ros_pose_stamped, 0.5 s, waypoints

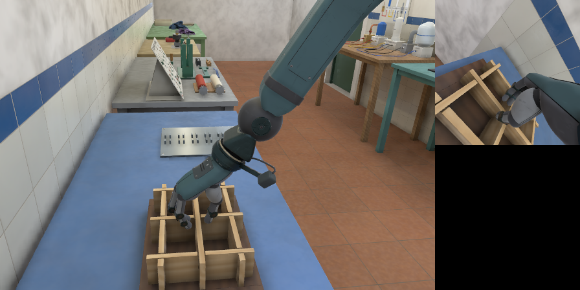R 242 624 100, 18 -5 -98, 4 100 -4, 25, tips 15 27 124, 21 67 125, 4 67 125. Base. Camera -302 720 507, 89 -21 -41, -23 -97 2
pose: {position: {x: 0.2423, y: 0.6245, z: 0.1002}, orientation: {x: 0.016, y: 0.995, z: -0.024, w: 0.092}}
gripper: {position: 0.0252}
thumb: {thumb_x: 0.0146, thumb_y: 0.0267, thumb_z: 0.1244}
index: {index_x: 0.0213, index_y: 0.0668, index_z: 0.1254}
middle: {middle_x: 0.0041, middle_y: 0.0670, middle_z: 0.1253}
base: {forward: 0.0000, left: 0.0000, turn_left: 0.000}

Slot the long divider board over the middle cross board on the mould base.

pose: {position: {x: 0.2369, y: 0.6040, z: 0.1800}, orientation: {x: 0.016, y: 0.995, z: -0.025, w: 0.092}}
gripper: {position: 0.0354}
thumb: {thumb_x: 0.0152, thumb_y: 0.0210, thumb_z: 0.1244}
index: {index_x: 0.0213, index_y: 0.0727, index_z: 0.1254}
middle: {middle_x: 0.0042, middle_y: 0.0733, middle_z: 0.1253}
base: {forward: -0.0002, left: 0.0000, turn_left: 0.000}
